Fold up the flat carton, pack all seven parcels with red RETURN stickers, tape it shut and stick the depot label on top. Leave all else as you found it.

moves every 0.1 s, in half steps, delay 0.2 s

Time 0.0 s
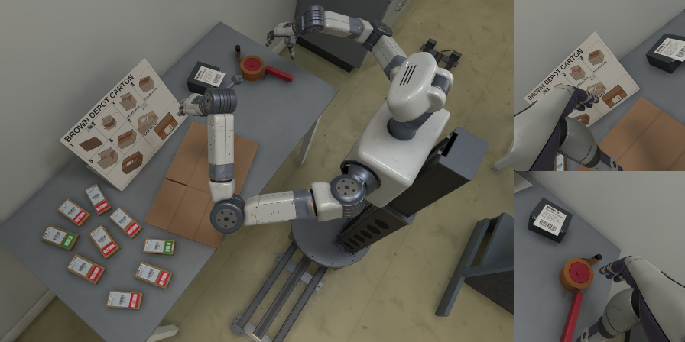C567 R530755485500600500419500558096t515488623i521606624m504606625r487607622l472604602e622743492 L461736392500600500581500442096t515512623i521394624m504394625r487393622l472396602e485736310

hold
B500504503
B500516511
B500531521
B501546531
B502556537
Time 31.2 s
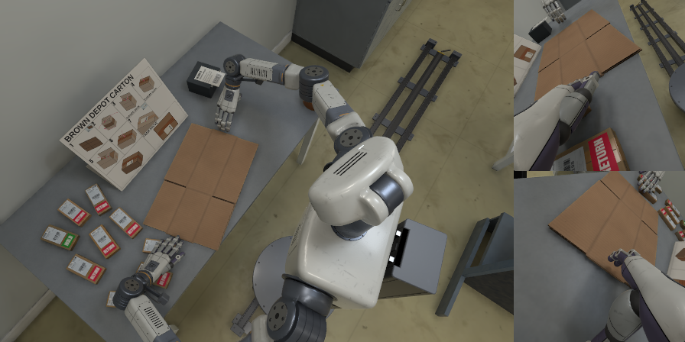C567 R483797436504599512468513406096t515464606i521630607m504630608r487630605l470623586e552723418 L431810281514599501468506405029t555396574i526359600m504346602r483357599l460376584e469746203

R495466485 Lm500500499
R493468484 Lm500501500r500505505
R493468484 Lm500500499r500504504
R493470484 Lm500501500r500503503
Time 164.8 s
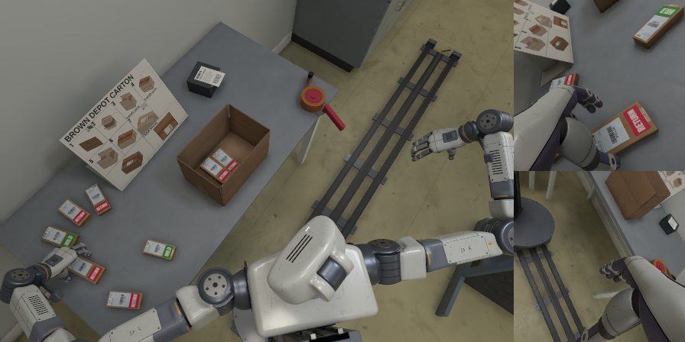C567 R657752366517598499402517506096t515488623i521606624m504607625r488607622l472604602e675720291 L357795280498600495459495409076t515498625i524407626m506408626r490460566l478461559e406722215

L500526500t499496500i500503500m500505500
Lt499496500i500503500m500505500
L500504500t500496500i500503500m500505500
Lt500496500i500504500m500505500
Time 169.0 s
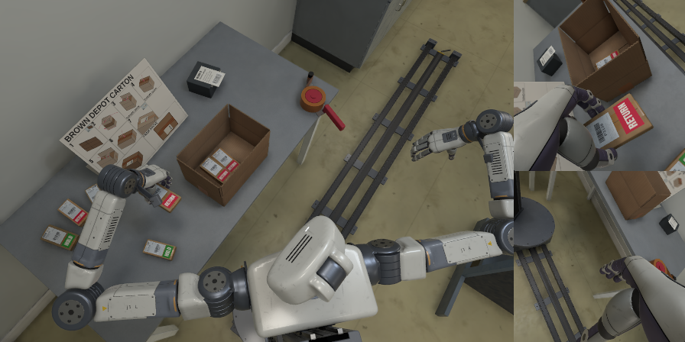C567 R657752366518598499402518506096t515488623i521606624m504607625r488607622l472604602e675720291 L431748332488598483449480416056t515490624i523419625m506419625r490458556l478459551e395729253

L589492608494504502500e550508657
Re500498500 L585498609495506504500
L584500610495506504500
L584504610495506504500
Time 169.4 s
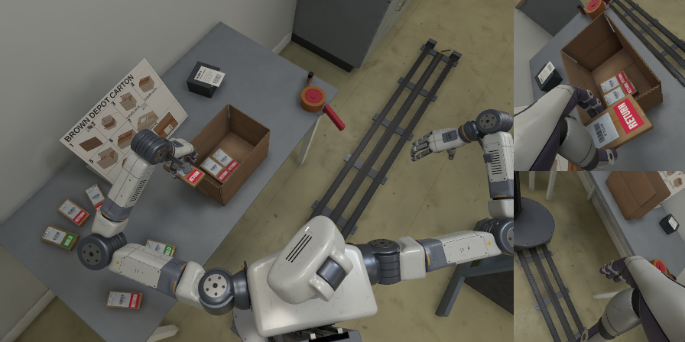C567 R657752366517598499402517506096t515488623i521606624m504607625r488607622l472604602e675721291 L450743352486597480447475419056t515490624i523419625m506419625r490458556l478459551e402734288

L585502612497506503500
L584508610497506503500
L571530592497504503500
L553562571498504501500
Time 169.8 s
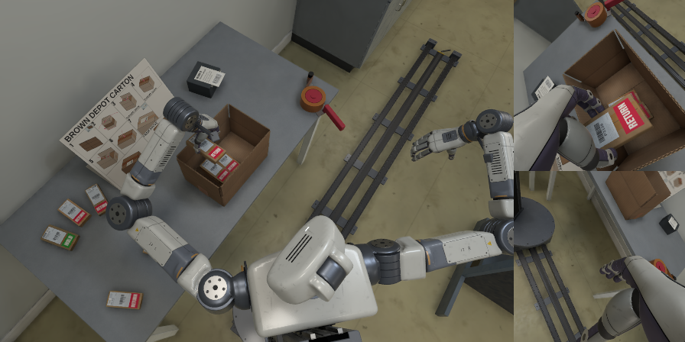C567 R657752366518598499402518506096t515488623i521606624m504607625r488607622l472604602e675721291 L466743374483596476445471422056t515490624i523419625m506419625r490458556l478459551e417732312

L525594539
L507614515e494552490
L496624501
L497628497
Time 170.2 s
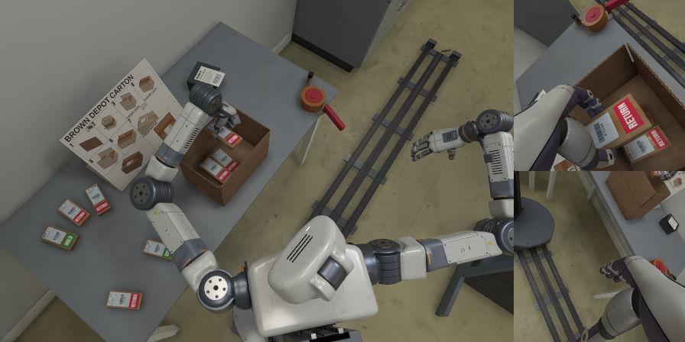C567 R657752366517598499402517506096t515488623i521606624m504607625r488607622l472604602e675721291 L478753388481595475443468424056t515490624i523419625m506419625r490458556l478459551e429735323

L499632498
L500630500
L500606500
L499572498
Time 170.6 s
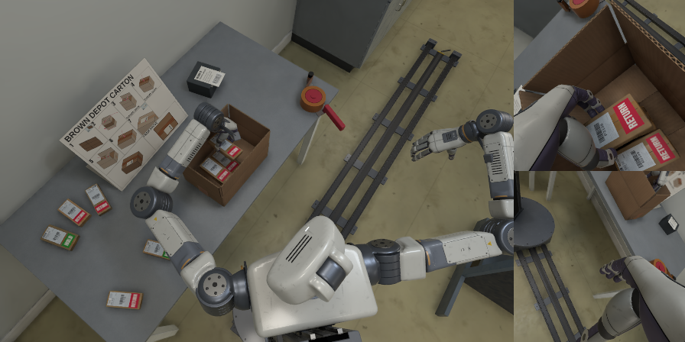C567 R657752366517598499402517506096t515488623i521606624m504607625r488607622l472604602e675721291 L477778388481595475443469424056t515490624i523419625m506419625r490458556l478459551e426747319

L500538500
L500522500
hold
hold
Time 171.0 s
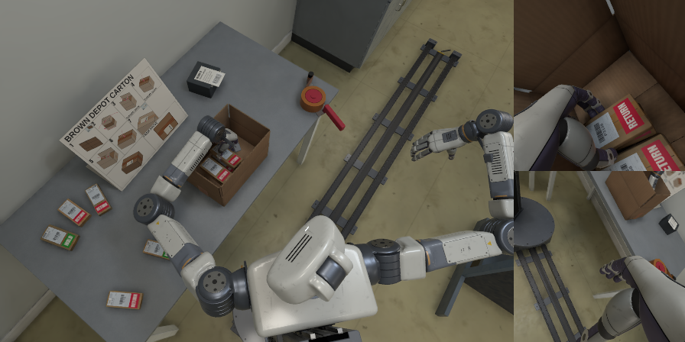C567 R657752366517598499402517506096t515488623i521606624m504607625r488607622l472604602e675721291 L477794388481595475443469424056t515490624i523419625m506419625r490458556l478459551e426755316

hold
Lt501486499i500507499
Lt500493500i500503500m500504499
L500500500t500501500i500499500m500499500
Lt500502500i500498500m500497500
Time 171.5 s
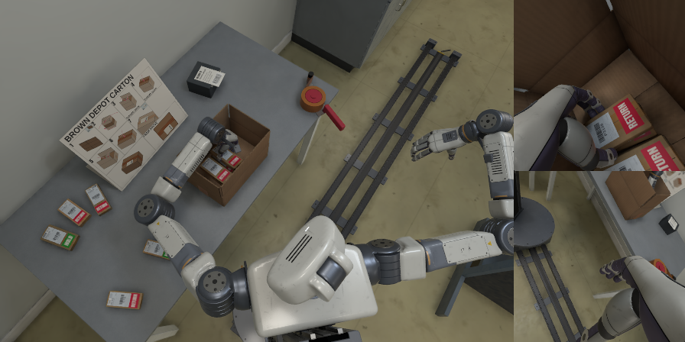C567 R657752366517598499402517506096t515488623i521606624m504607625r488607622l472604602e675721291 L477796388481595476443469424056t515490624i524419625m506419625r490458556l478459551e426755316

Lt500504500i500496500m500496500
Lt500509500i500490500m500490500r500501502l500501501
Lt500507500r500503503l500501503
Lr500502506l501503504
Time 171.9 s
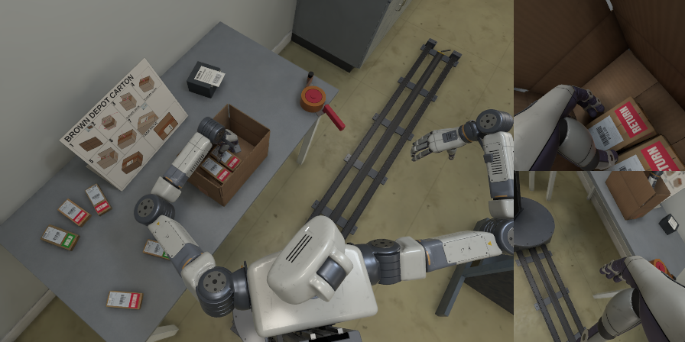C567 R657752366517598499402517506096t515488623i521606624m504607625r488607622l472604602e675721291 L477796388481595476443469424063t515493624i524416626m506416625r490458556l478459551e426755316

Lr500501504l501501505
Lr500500503
Lr500500502l500500502
L500492500t500499500r500500502l500500502
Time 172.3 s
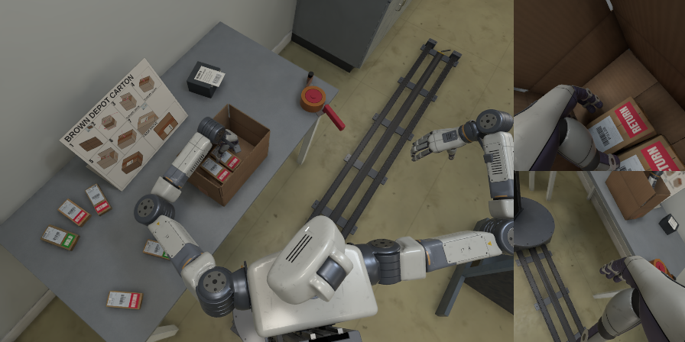C567 R657752366517598499402517506096t515488623i521606624m504607625r488607622l472604602e675721291 L477796388481595476443469424076t515499624i524408625m506408625r490460562l479461556e426755316

L500478500r500500502
L500444500r500500502l500500502
L500408500r500500502e497454515
L500376500e500438521
